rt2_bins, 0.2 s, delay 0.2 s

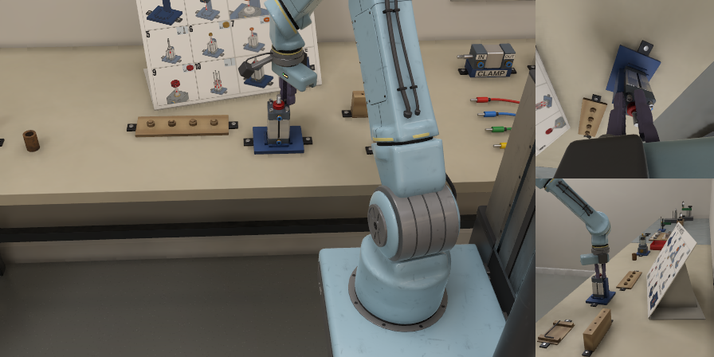R 220 -475 111, 0 0 -100, -55 83 0, 13. Camera 323 706 901, -4 -75 -66, -100 5 1

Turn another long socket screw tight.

0 128 129 128 128 128 168 255
